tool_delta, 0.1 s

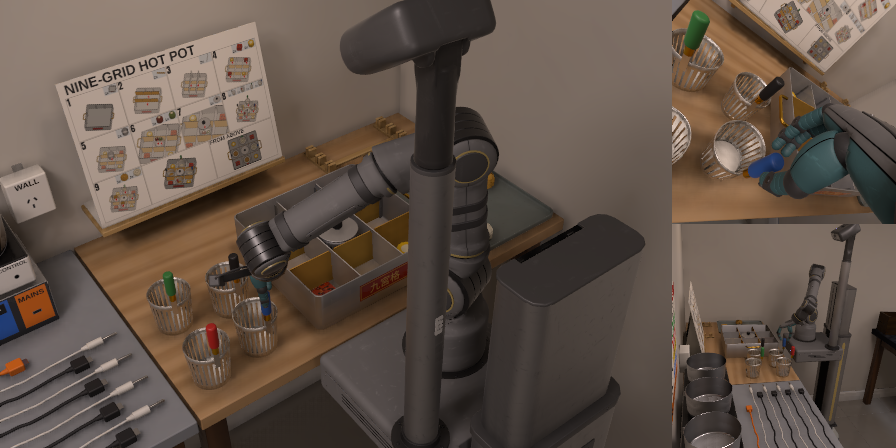R -153 952 1014, 0 100 0, -10 0 100, 26, tips 12 20 105, 20 57 105, 5 60 105. Base. Camera 1109, -2 62 78, 100 3 0

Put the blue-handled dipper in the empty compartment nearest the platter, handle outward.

R500500510500500500492t500505500i500495500m500495500 B500500500
